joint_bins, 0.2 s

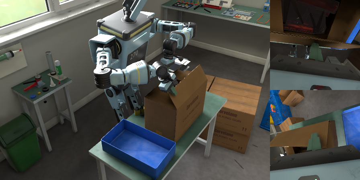R joints 105 59 -93 111 -90 62 61, 492 -230 379, 32 34 -88, -8 -92 -38, 0. L joints 102 11 -88 106 -88 81 91, 346 -61 369, -1 -19 -98, -8 -98 19, 0. Torso joints 506. Base. Camera 1005 -1401 1293, -46 68 -57, 84 54 -3

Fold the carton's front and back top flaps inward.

119 140 120 147 119 112 135 0 119 126 121 109 120 122 110 0 128 128 128 128
